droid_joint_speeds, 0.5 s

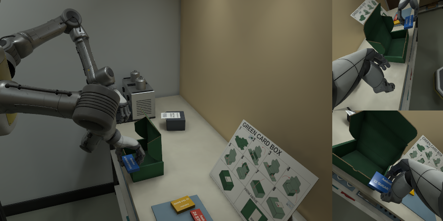R joints 82 54 -123 127 14 -61 122, 541 -148 943, -1 0 -100, 100 9 -1, 45, tips 13 19 134, 25 80 136, 7 81 135, -11 81 131. L joints 99 62 -137 119 27 -10 78, 545 190 984, -17 4 -99, -67 73 14, 52, tips 13 -17 134, 25 -85 135, 6 -85 135, -12 -85 132. Torso joints 839. Base. Camera 376 -1119 1651, 29 85 -43, 95 -32 -1

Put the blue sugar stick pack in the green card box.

[0.09, -0.51, 0.19, -0.27, 0.40, -0.17, 0.09, 0.70, 0.000, 0.000, 0.000, 0.000, 0.000, 0.000, 0.000, 0.000, 0.000, 0.000, 0.000, 0.000, 0.02, 0.00, -0.01, 0.01, 0.01, 0.00, 0.00, 0.50, 0.000, 0.000, 0.000, 0.000, 0.000, 0.000, 0.000, 0.000, 0.000, 0.000, 0.000, 0.000, -0.006, 0.000, 0.000, 0.000]
